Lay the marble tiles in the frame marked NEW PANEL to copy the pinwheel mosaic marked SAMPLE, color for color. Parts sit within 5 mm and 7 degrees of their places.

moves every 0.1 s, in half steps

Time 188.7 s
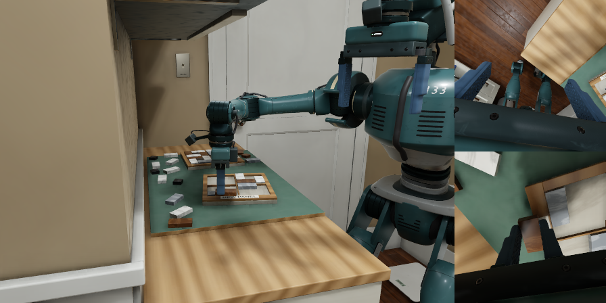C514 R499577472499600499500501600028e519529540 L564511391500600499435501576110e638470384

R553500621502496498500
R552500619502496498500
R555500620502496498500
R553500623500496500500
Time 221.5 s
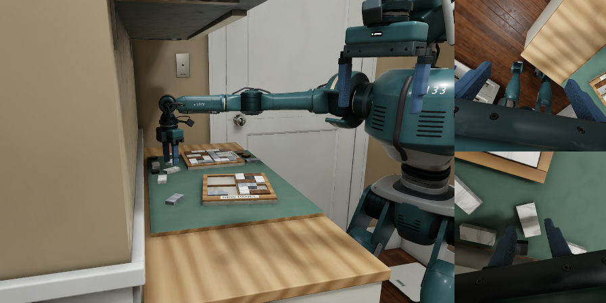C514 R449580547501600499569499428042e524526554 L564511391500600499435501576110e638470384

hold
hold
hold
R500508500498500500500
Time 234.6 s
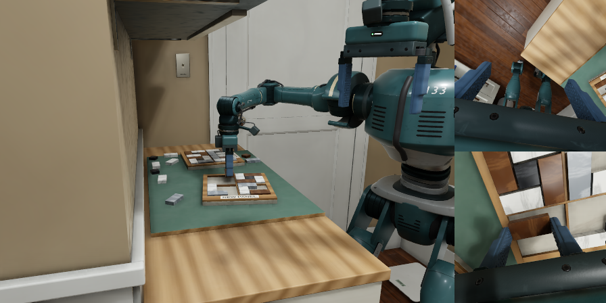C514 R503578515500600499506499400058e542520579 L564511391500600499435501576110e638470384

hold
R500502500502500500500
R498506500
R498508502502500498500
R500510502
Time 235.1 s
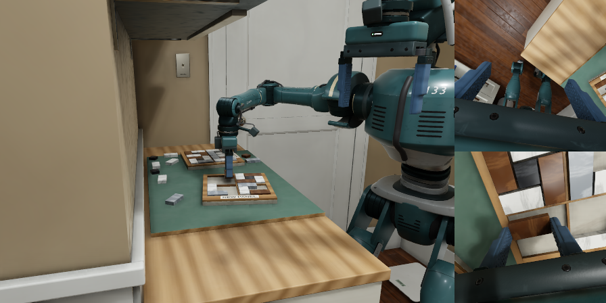C514 R502579515500600501506501400058e541520579 L564511391500600499435501576110e638470384

R502510500
R502510500
R502510502
R504510506
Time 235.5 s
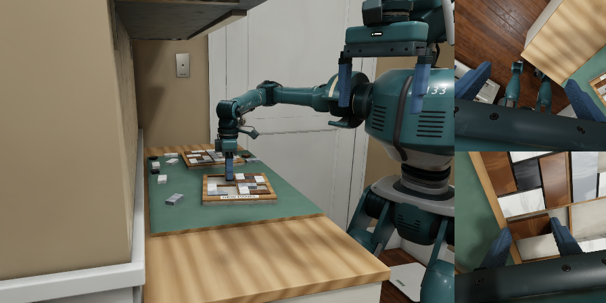C514 R503582516501600501506501400058e541521579 L564511391500600499435501576110e638470384

hold
R502504502
hold
hold
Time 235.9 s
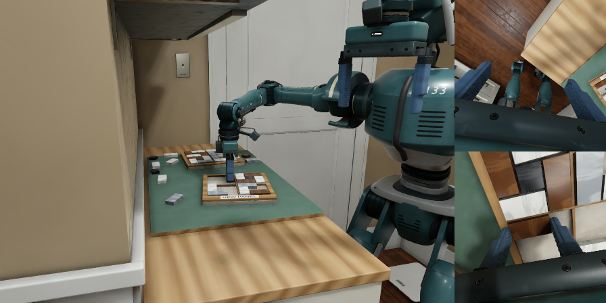C514 R503583516501600501506501400058e542520579 L564511391500600499435501576110e638470384

hold
R500500500500500500510
hold
hold
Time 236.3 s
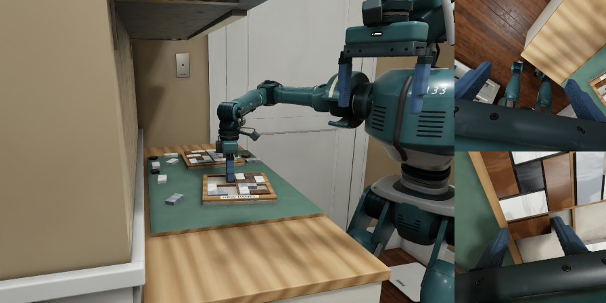C514 R503583516501600501506501400068e542520579 L564511391500600499435501576110e638470384

hold
R500496500
R500490500
R498484498
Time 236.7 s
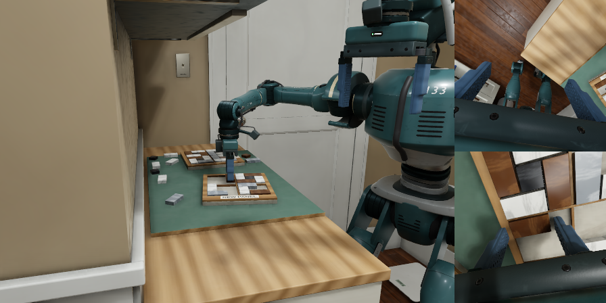C514 R503582516501600501506501400068e542520579 L564511391500600499435501576110e638470384

R496476494498496500500
R483472483498486500500
R459476463500468500500
R432486439500448500500
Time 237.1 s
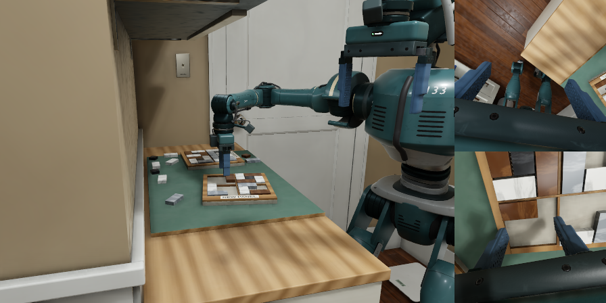C514 R497576510501600500523500403068e538522576 L564511391500600499435501576110e638470384

R408494414500428502500e427534407
R395502401500414502500
R390508395500410502500
R397516403500416500500
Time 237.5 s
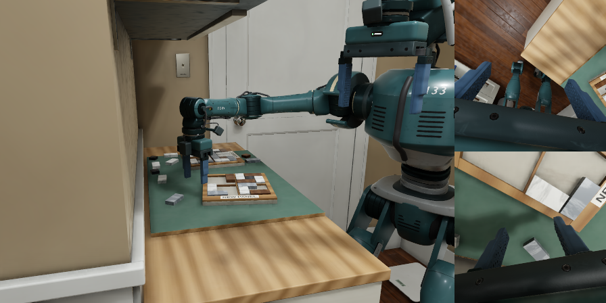C514 R475577488501600500576499435068e523529551 L564511391500600499435501576110e638471384

R414522420500430502500
R438522444500450504500
R466518470500472504500
R485514489
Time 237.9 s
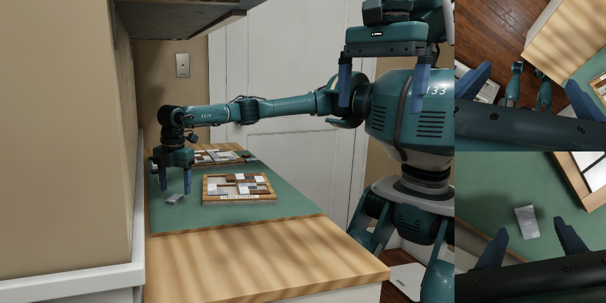C514 R464581478500600500593500463068e518531530 L564511391500600499435501576110e638471384

R494508498498498502500
hold
R500500500500500500500
hold
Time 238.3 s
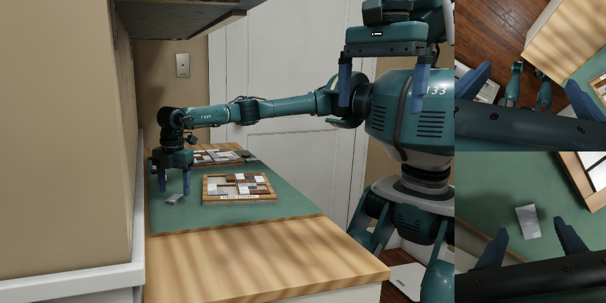C514 R463582478500600499593500463068e518531529 L564511391500600499435501576110e638471384

hold
R498502500500500500472
R498504502498500500500
R498510502
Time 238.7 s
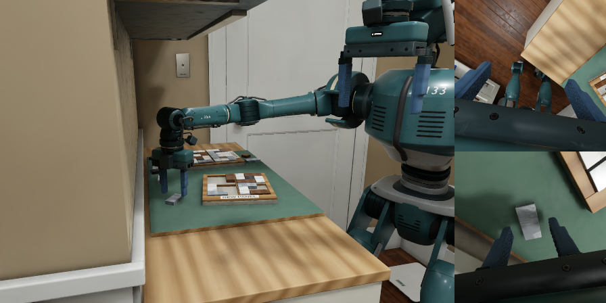C514 R463582478500600499593500463049e518531529 L564511391500600499435501576110e638471384

R498512502
R500514498
R500514498
R500512500
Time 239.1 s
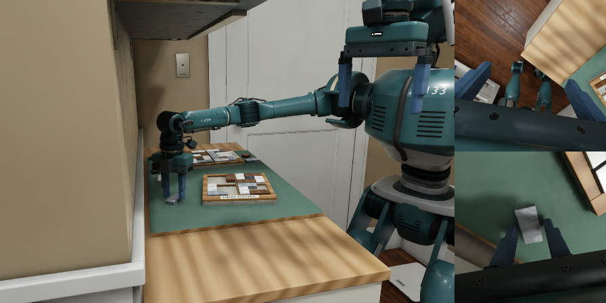C514 R463585478500600499593500463040e518533529 L564511391500600499435501576110e638471384

hold
R500502500
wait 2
R500500500500500500483
hold
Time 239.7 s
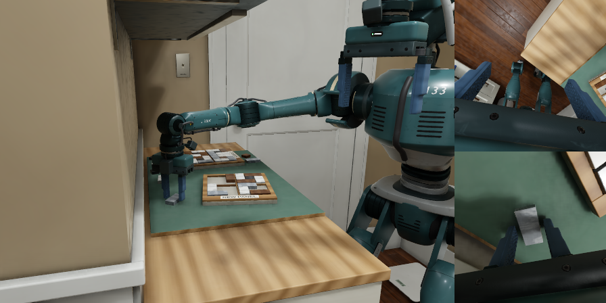C514 R463586478500600499593500463036e518533529 L564511391500600499435501576110e638471384

hold
hold
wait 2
R500496500500500500494
R500488500
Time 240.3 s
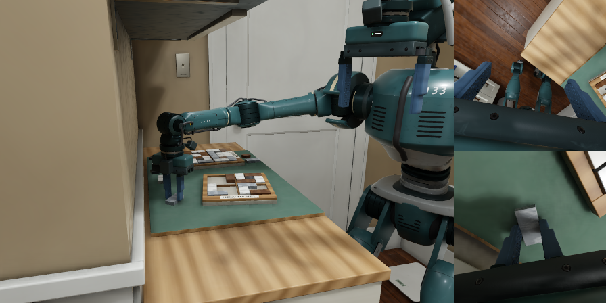C514 R463585478500600499593500463028e518533529 L564511391500600499435501576110e638471384

R500476502
R502468502
R511466513500494500500
R528470532500486500500
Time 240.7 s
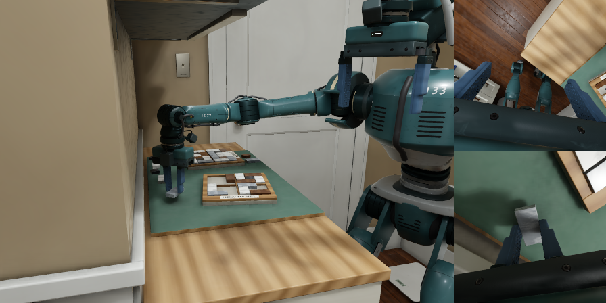C514 R464579479500600499594500465028e518531532 L564511391500600499435501576110e638471384

R552480558500476500500
R576492583500466498500
R587498596500460498500
R587502596502460498500
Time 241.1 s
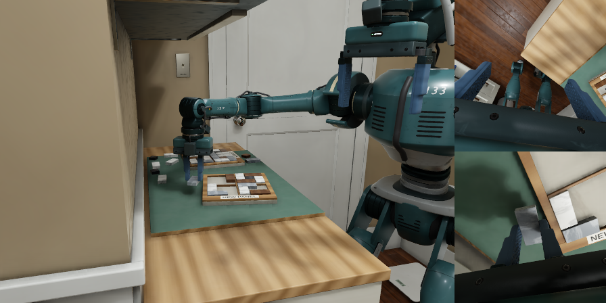C514 R478577496499600499599501488028e525529555 L564511391500600499435501576110e638471384

R569504575502468498500
R543506547500480498500
R522506525500488498500
R509506509
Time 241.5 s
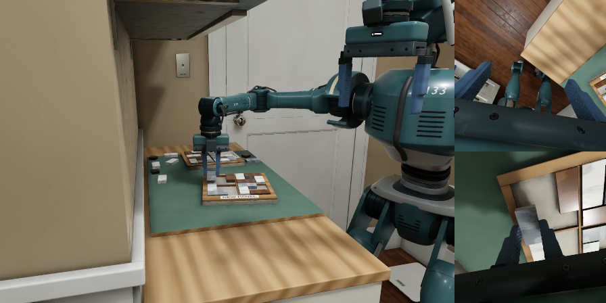C514 R489578507500600499600501505028e532525569 L564511391500600499435501576110e638471384

hold
hold
R498500500
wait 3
R502504498498500500500
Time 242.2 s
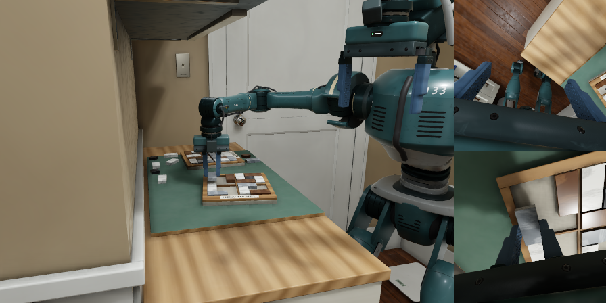C514 R489578508500600500600500506028e533525569 L564511391500600499435501576110e638471384

R502508498496500500500
R500510500
R500510502
R500510500
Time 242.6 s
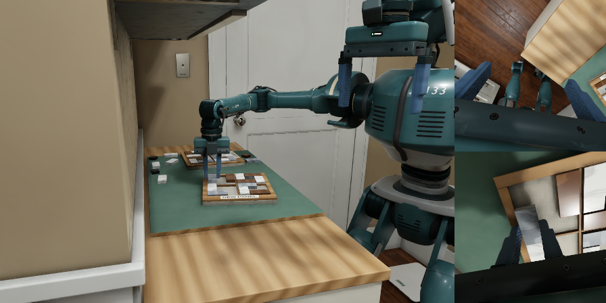C514 R489580508500600498600500506028e533526570 L564511391500600499435501576110e638471384

R500510498
R498510496
R496508496
R498504498
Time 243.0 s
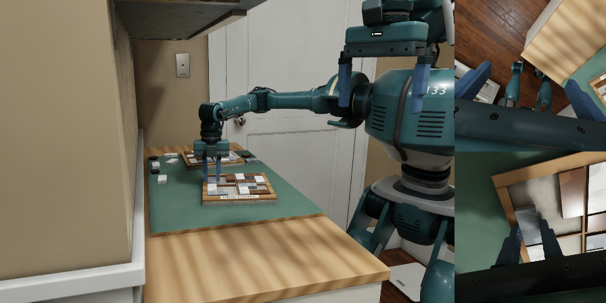C514 R489583507500600498600500506028e533526569 L564511391500600499435501576110e638471384

R500502498
hold
hold
R500500500500500500517
hold
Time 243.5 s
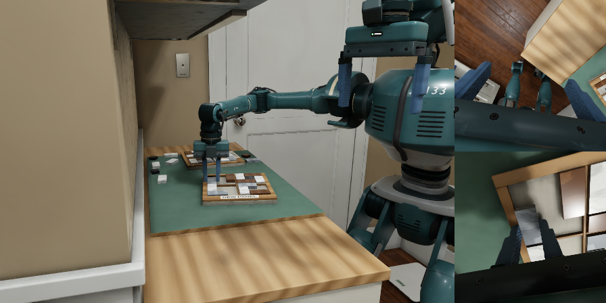C514 R489583507500600498600500505030e532526569 L564511391500600499435501576110e638471384

hold
hold
R500498500
R500492500
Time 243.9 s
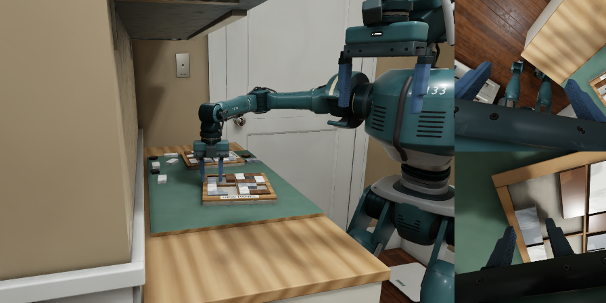C514 R489583507500600498600500505045e532526569 L564511391500600499435501576110e638471384

R498484500
R496478502
R484474505
R459476515500498500500
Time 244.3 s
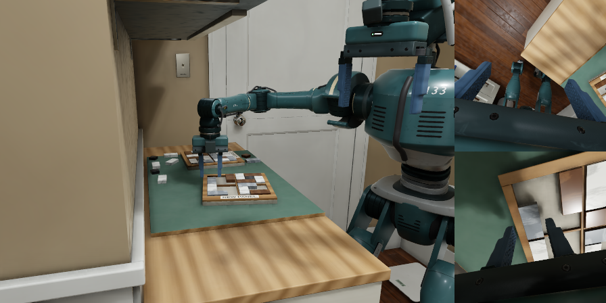C514 R487578508500600498600500505045e532526568 L564511391500600499435501576110e638471384

R431482523502496500500
R404492533502494500500
R391500540502492500500
R391508540502492500500e468504438
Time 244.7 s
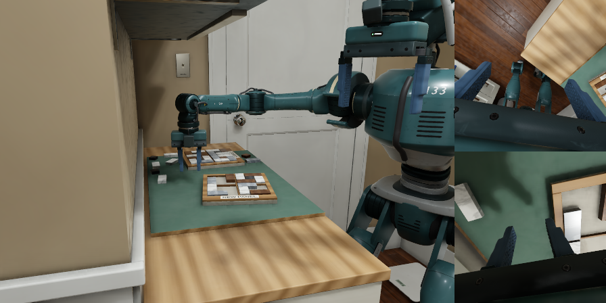C514 R468576514501600499600499510045e527528560 L564511391500600499435501576110e638471384

R394512538500494502500
R408516533502494502500
R426522527
R453520517
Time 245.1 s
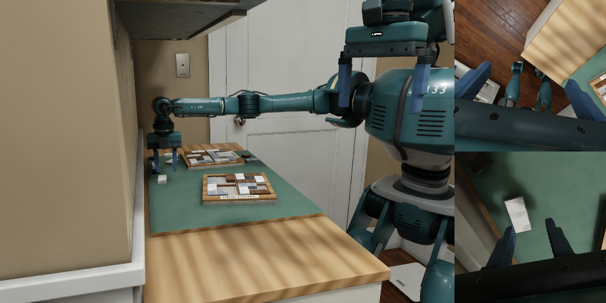C514 R448579521501600498599499514045e520528542 L564511391500600499435501576110e639470384

R479514510502498504500
R490508505
hold
R500502498500500500500
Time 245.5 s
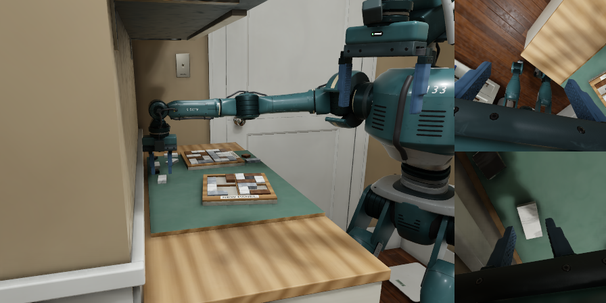C514 R445581522500600499599500515045e519528538 L564511391500600499435501576110e639470384

R500500500
hold
hold
R500504500
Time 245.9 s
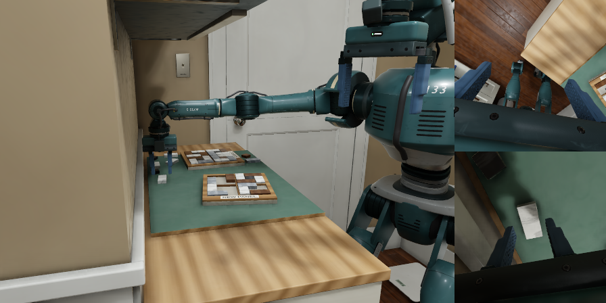C514 R445581522500600499599500514045e519528538 L564511391500600499435501576110e638470384

R500510500
R500516502498500500500
R500520500
R502516502
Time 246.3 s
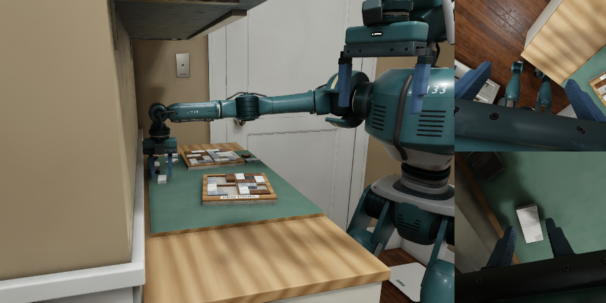C514 R445585522500600498599500514045e519529538 L564511391500600499435501576110e638470384

R502510500
hold
hold
R500500498500500500477
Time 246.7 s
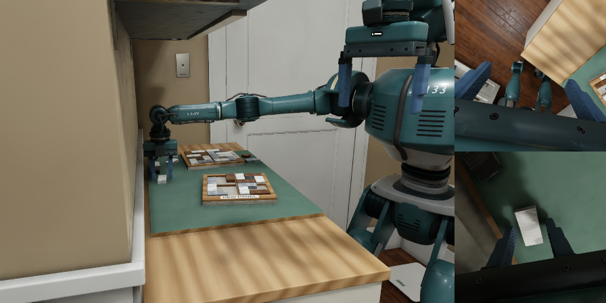C514 R446586522500600498599500514045e519530539 L564511391500600499435501576110e638470384

hold
hold
hold
hold
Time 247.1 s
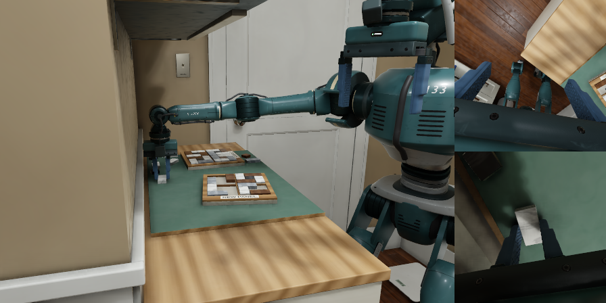C514 R446586522500600498599500514028e519530538 L564511391500600499435501576110e638470384

R498492500
R500484500500500500493
R502474500500500500504
R504466500
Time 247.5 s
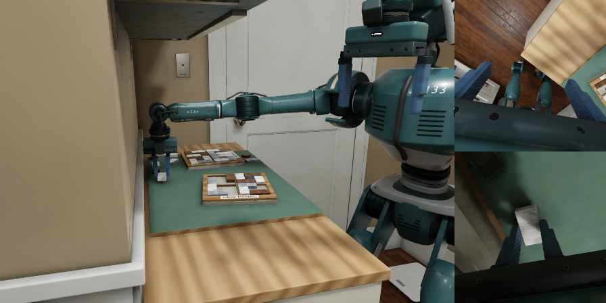C514 R446583522500600498599500515028e519528539 L564511391500600499435501576110e638470384

R519468487
R540474473500502500500
R563484459500504500500
R583494448500504498500
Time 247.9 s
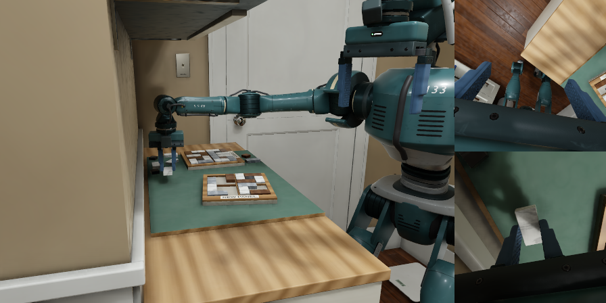C514 R454577517499600499599501513028e522528549 L564511391500600499435501576110e638470384

R598500437500504498500
R611500428500506498500
R623500423498506498500
R625500421498506498500
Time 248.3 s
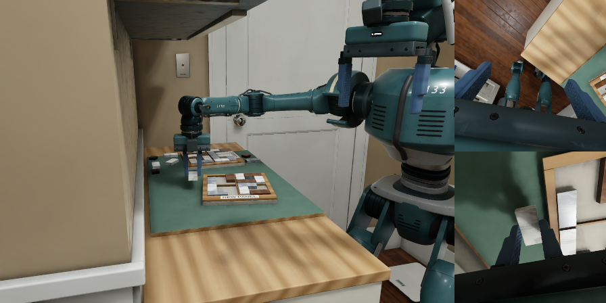C514 R478577502499600500600501510028e527528559 L564511391500600499435501576110e638470384

R621500423500506498500
R609502428500504498500
R590504442500504498500
R557506462e493498490
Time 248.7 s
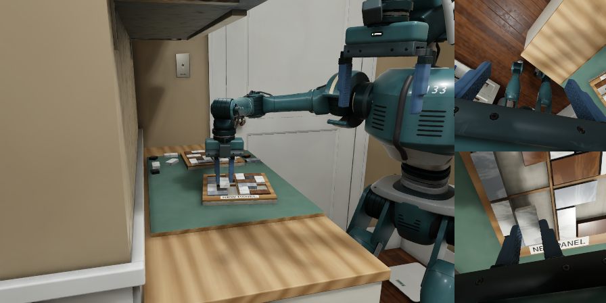C514 R501577488500600500600500506028e526530558 L564511391500600499435501576110e638470384

R531506478e496498494
R511504491
hold
R500502498
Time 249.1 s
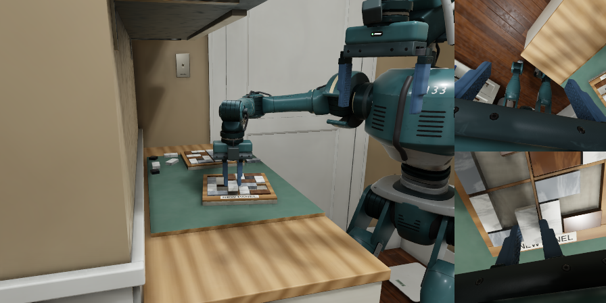C514 R505578485500600500600500506028e526529557 L564511391500600499435501576110e638470384

hold
R500500500
hold
R500500500
R500504500
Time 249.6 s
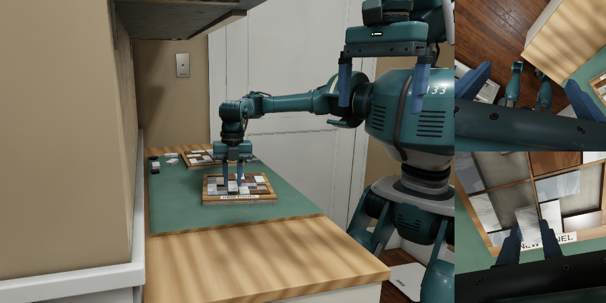C514 R505579485500600500600500506028e526529557 L564511391500600499435501576110e638470384

R500508500
R500510500
R498510500
R498510500
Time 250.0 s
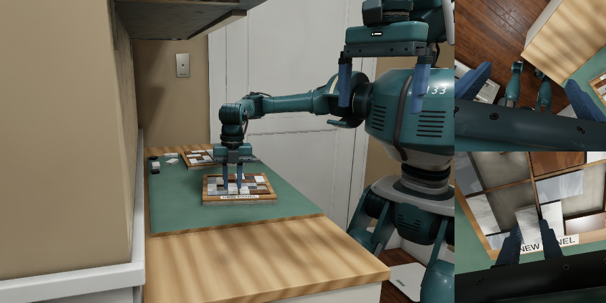C514 R505581485500600500600500505028e526530557 L564511391500600499435501576110e638470384

R500508498
hold
R502502498
hold
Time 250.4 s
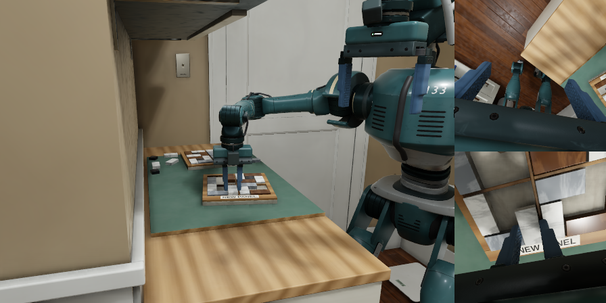C514 R505582485500600500600500506028e526530557 L564511391500600499435501576110e638470384

hold
hold
R500500500498500500517
hold
hold
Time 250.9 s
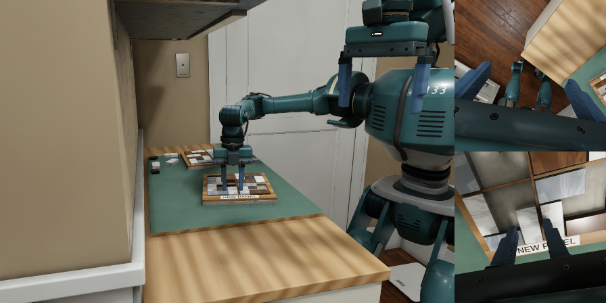C514 R505582485500600499600500506042e526530557 L564511391500600499435501576110e638470384

hold
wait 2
R500498500
R500492500
R500484502
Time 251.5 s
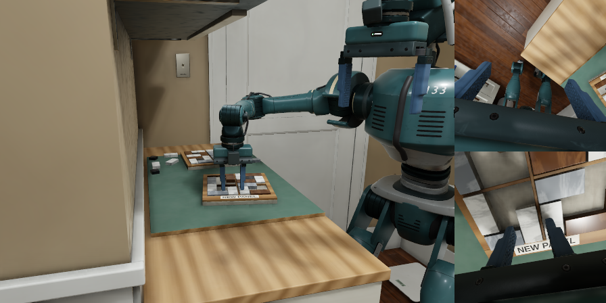C514 R505581485500600499600500506045e526530557 L564511391500600499435501576110e638470384

R500480506500502500500
R503478520500508500500
R509480547500520500500
R516484579500534500500
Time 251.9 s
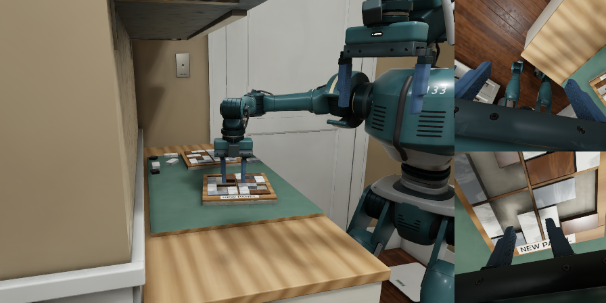C514 R506577490500600499600500498045e528528562 L564511391500600499435501576110e638470384

R522492609500546498500
R525498629502552498500
R527500634502554500500
R527500634500556500500e612442580
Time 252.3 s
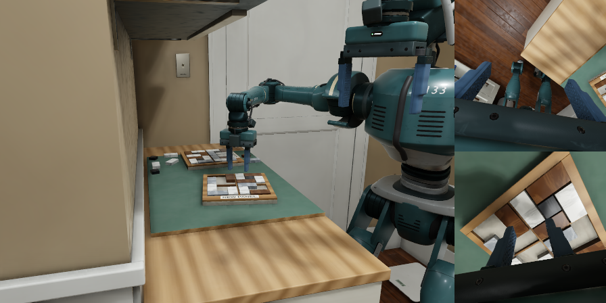C514 R511576517500600499592500461045e546517583 L564511391500600499435501576110e638470384

R527498634500556500500e619448568
R527498634500556498500e616456550
R526500637502556498500
R526502637502556500500
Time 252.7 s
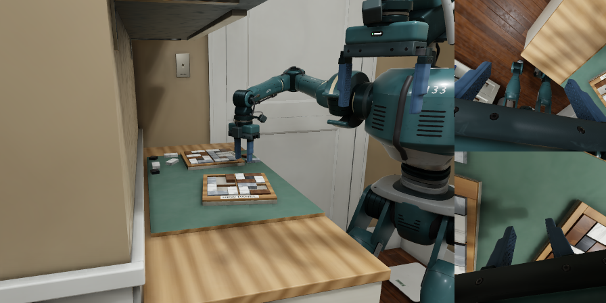C514 R517576546500600499567499426045e572507595 L564511391500600499435501576110e638470384

R527506634502556500500
R525510625502552500500e581486508
R521516601500540500500e558496504
R515518573500528500500
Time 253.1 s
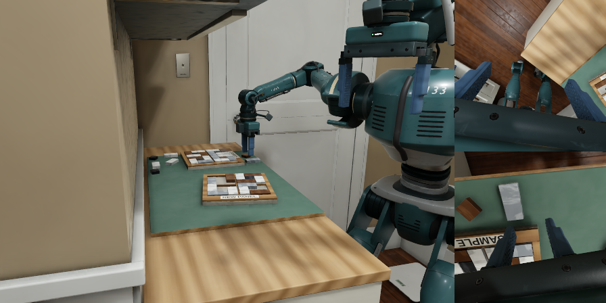C514 R522578573500600499535499406045e590502598 L564511391500600499435501576110e638471384

R507514540502516500500
R501510514502506500500
hold
hold
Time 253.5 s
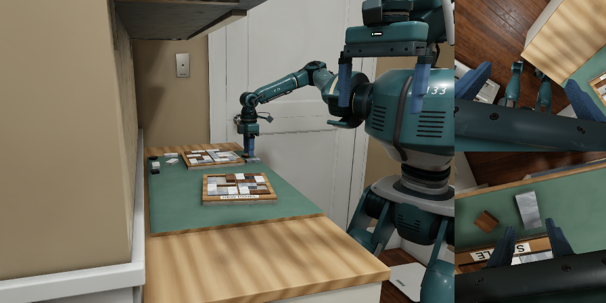C514 R523580578500600499527499404045e591502598 L564511391500600499435501576110e638471384

hold
R502508498
R506516496
R504522496
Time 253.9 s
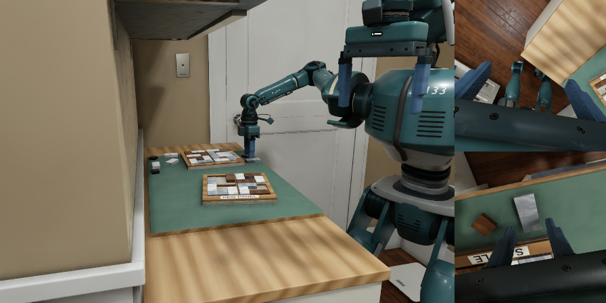C514 R523583578500600499528499404045e591502598 L564511391500600499435501576110e638471384

R502524498
R500520500
R500510500
R500504500
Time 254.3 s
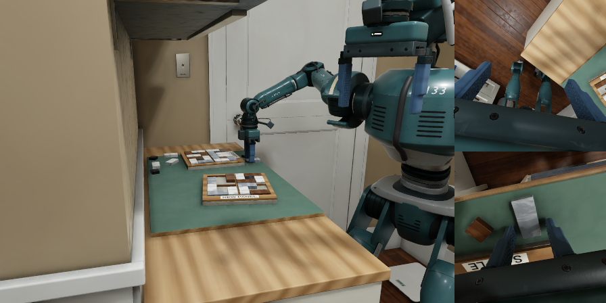C514 R523586577500600499528499404045e590503598 L564511391500600499435501576110e638471384

hold
hold
hold
R500500500500500500477
hold
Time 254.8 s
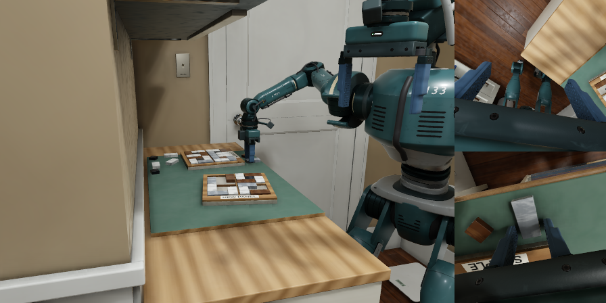C514 R523586578500600499528499404035e590503598 L564511391500600499435501576110e638471384

hold
hold
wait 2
R500494500500500500493
R500486500500500500504
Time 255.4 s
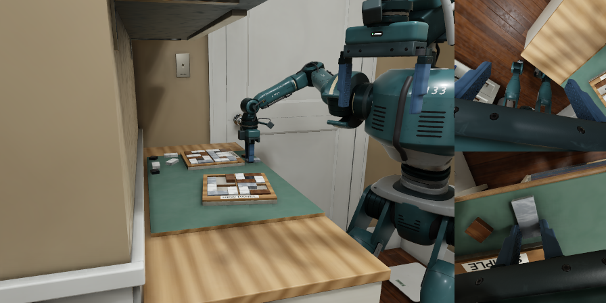C514 R523586578500600499528499404028e590503598 L564511391500600499435501576110e638471384

R500476500
R500466498
R495464482e500500500
R487470459500504500500
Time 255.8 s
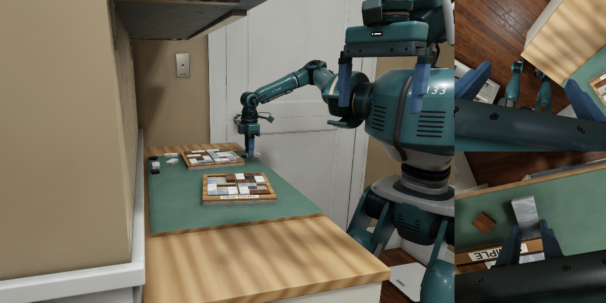C514 R523579576500600499528499404028e591502598 L564511391500600499435501576110e638470384

R475482430500506500500
R465492396500508500500
R457500375500510500500e403524489
R456502365500510500500e388536480
